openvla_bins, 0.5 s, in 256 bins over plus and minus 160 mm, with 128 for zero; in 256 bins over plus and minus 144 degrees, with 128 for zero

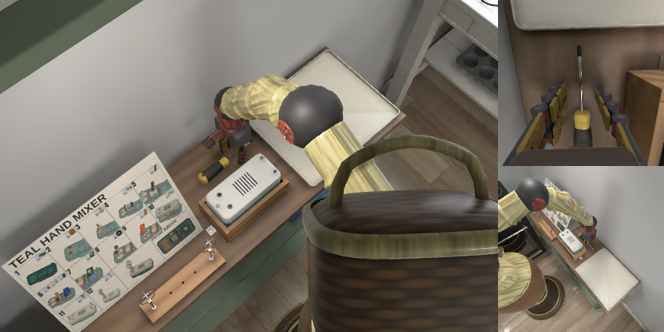R -42 -40 1571, 0 40 92, 68 67 -30, 44. Base. Camera 1439, -1 -41 -91

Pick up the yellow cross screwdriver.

101 151 119 128 128 128 85 128 128 128
